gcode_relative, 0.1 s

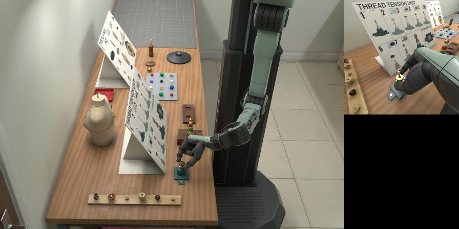R 363 -336 67, 32 -55 -77, -86 -50 0, 15, tips 20 33 149, 20 80 150, 9 54 76, -13 51 67. Base. Camera 1485 -431 1163, -79 3 -61, 3 100 2

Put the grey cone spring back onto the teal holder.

G91 G1 X-1.4 Y2.0 Z7.8 A0.0 B0.0 C0.0 S14.3
M100 (middle) 0.0 -1.5 2.2
M100 (ring) 0.0 -0.2 2.2
